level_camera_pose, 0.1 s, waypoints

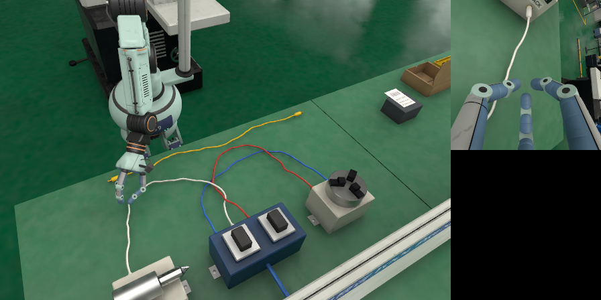R -293 849 547, -19 61 -77, -92 -38 -7, 19, tips 0 -18 146, 15 9 147, -15 9 147. Base. Camera 951, 2 74 67, 100 -3 0
R427712387481561423408462493019t500500500i500500500m500500500 B500500500

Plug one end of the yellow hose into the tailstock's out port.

R425713393474563427407462501019t500501501 B501500500
